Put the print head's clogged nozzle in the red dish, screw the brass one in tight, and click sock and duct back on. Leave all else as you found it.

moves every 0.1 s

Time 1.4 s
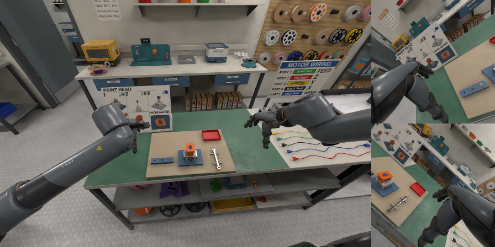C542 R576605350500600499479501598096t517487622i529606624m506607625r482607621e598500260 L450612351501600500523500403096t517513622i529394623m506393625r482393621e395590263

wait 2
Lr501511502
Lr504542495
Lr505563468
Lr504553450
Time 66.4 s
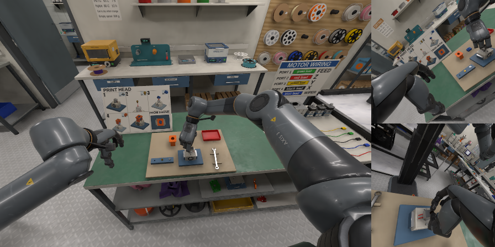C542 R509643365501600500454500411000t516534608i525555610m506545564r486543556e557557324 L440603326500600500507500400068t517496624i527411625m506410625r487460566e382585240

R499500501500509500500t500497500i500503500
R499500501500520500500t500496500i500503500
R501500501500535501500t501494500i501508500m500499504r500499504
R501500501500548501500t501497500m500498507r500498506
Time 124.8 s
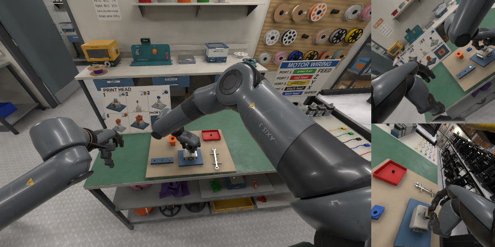C542 R510644363500600500597500475000t517534607i525554610m506545563r486542557e533539320 L440603326500600500507500400068t517496624i527411625m506410625r487460566e381585239

R500500500500509500500e485499495
R499500500500509500500e487501496
R500500500500509500500e488501496
R500500500500508500500e488502496
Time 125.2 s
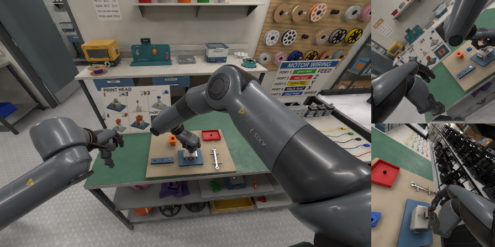C542 R510644364500600500593500462000t517534607i525554610m506545563r486542557e528539318 L440603326500600500507500400068t517496624i527411625m506410625r487460566e382585239

R500500500500508500500e488503496
R500500500500508500500e489503496
R500500500500506500500
hold
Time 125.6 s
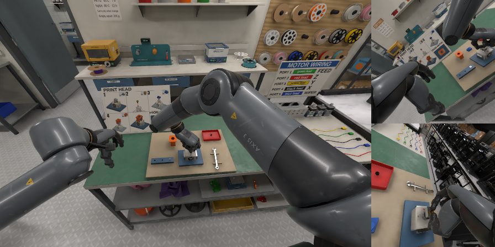C542 R510644364500600500588500453000t517534607i525554610m506545563r486542557e524540316 L440603326500600500507500400068t517496624i527411625m506410625r487460566e382585239

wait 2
R500499500t501508497i499492495
R500498500t501503499i500497498
R500498500500501500500t500499500i500501500
R500499500501499500500t500498500
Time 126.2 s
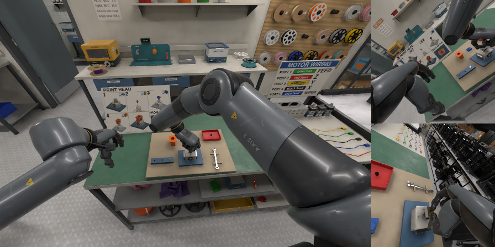C542 R510644364500600500588500453000t517534608i525555610m506545563r486542557e524540316 L440603326500600500507500400068t517496624i527411625m506410625r487460566e382585239

R501499500501491500500t500497500i500502500
R502500499500480500500t500497500i500503500e510489502
R502500500500465500500t500495500i501508500m500499503r500499502
R502501500500452500500m500499507r500499505
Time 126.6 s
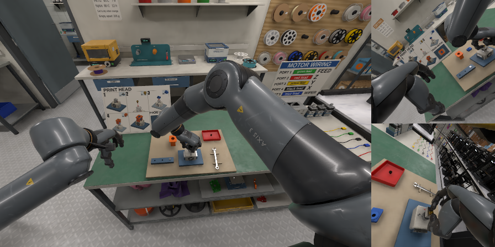C542 R511644364500600500598500481005t517531608i525558610m506545564r487542557e526535316 L440603326500600500507500400068t517496624i527411625m506410625r487460566e382585239

R502501500500446500500t501498500m500499508r500498506e509471495
R502501500500445500500i500502499m500500507r500499506e530478503
R501501500501445501500m500500505r500499505e547487509
R500501501500446501500e559497511
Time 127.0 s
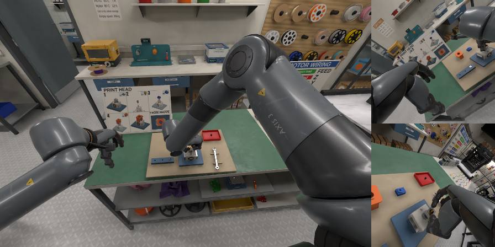C542 R512644364501600500581500558009t518529608i525563609m506544573r487540565e538526318 L441603326500600500507500400068t517496624i527411625m506410625r487460566e382585240

R500501501500446501500m500500502r500500502e571510511
R499501502500445502500e579519506
R499500502501446502500e580525498
R500499502501446501500e574531491
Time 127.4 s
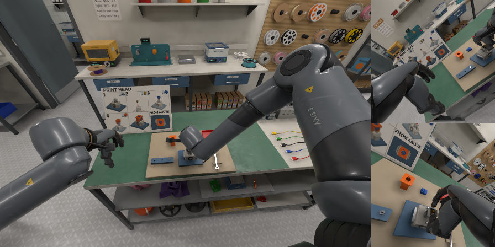C542 R510645364500600499513501599009t518529608i525564609m506544575r487540566e568532319 L440603326500600500507500400068t517496624i527411625m506410625r487460566e381585239

R501499504501446501500
R501499505501445501500
R500500503501445500500
R500500502500445500500
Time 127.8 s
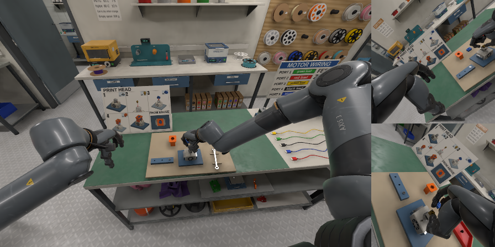C542 R510644365501600500437500578009t518529608i525564609m506544575r487540566e584537315 L440603326500600500507500400068t517496624i527411625m506410625r487460566e381585239

R499500502499445500500
R499500502499445500500
R499500501500445501500e485519510
R500499500500446501500e482528512
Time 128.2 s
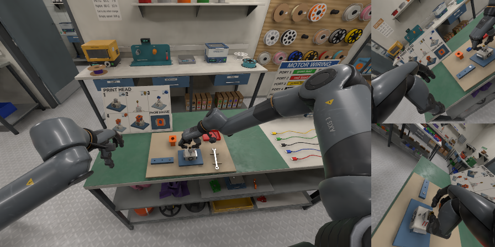C542 R509644366500600501400500507009t518529608i525564609m506544575r487540566e580541318 L440603326500600500507500400068t517496624i527411625m506410625r487460566e382585239

R501500499499446499500
R500500499499450499500e468527512
R499499500499468500500
R500500500
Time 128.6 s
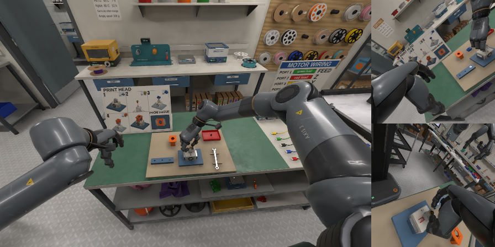C542 R509644365500600500418500443009t518529608i525564609m506544575r487540566e570551322 L440603326500600500507500400068t517496624i527411625m506410625r487460566e382585239

hold
hold
hold
hold
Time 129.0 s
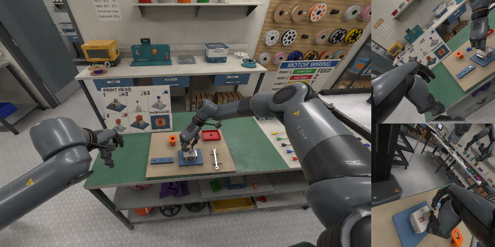C542 R509644365500600500418500442009t518529608i525564609m506544575r487540566e569551322 L440603326500600500507500400068t517496624i527411625m506410625r487460566e381585240

R499500501500501500500t500505500i500495500
R500500500500502500500
R500501500500502500500
R500502500500502500500i500495500
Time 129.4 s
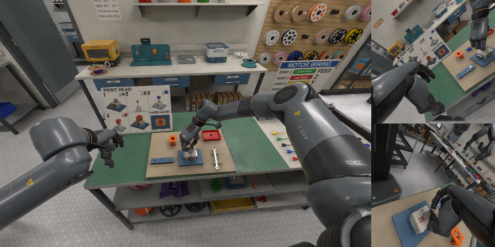C542 R509644365500600500417500444002t518533608i525559609m506544575r487540566e570551322 L440603326500600500507500400068t517496624i527411625m506410625r487460566e382585239

R500501500500502500500t500502500i500495500
R500500500500503500500t500499500i500495500
R500500500500509500500t500497500i500495500
R501500500500517500500t500501499i500499499
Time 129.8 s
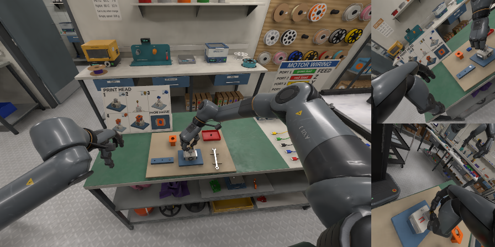C542 R509644365500600500413500450000t518533608i525554609m506544575r487540566e572550322 L440603326500600500507500400068t517496624i527411625m506410625r487460566e382585239

R502501501500532500500t501507498i500496497m500500498r500500498
R502501502500547500500t501511496i499493494m500500497r500500497
R502500502500553500500t501511495i499491494
R502501501500554501500i499489494m500500497r500500497
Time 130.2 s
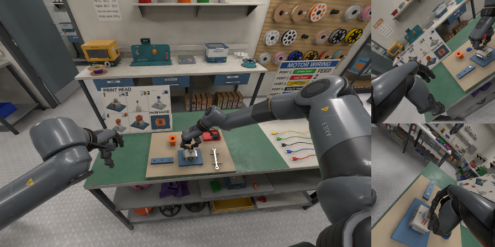C542 R509645366501600499400501509000t517534607i525555609m506544572r487540564e582544318 L440603326500600500507500400068t517496624i527411625m506410625r487460566e381585239

R502501500500555501500m500500497r500500497
R501501499500554501500m500500497
R501501499500554501500t503511495m500500497r500500497e485480502
R501501499500555500500e490497504
